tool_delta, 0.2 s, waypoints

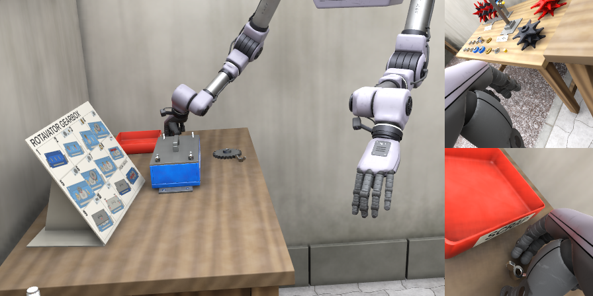R -216 534 1857, 0 100 0, -46 0 89, 38, tips 15 18 124, 23 70 125, 5 71 125, -11 41 64, -27 37 57. L 300 452 1035, 0 100 0, 55 0 83, 96, tips 15 12 123, 26 -105 124, 5 -106 125, -16 -106 122, -40 -102 103. Base. Camera 1369, -2 29 96, 100 5 0

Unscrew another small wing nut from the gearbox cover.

R500500500500500500495t500504500i500500500m500501499r500500502l500500501 L500500500 B500500500
